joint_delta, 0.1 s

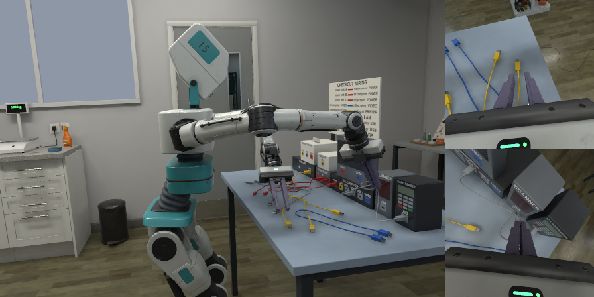R joints 103 35 -110 56 -74 58 -27, 710 -290 133, 43 15 -89, 67 -71 21, 3. L joints 100 -3 -118 91 -86 17 8, 394 -242 49, 5 -70 -71, -100 -7 0, 25. Torso joints 323. Base. Camera 191 -1325 444, -1 99 -15, 100 0 -5

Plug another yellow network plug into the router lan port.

R500500500500500500500497 L502500498502495497507500 B500500500
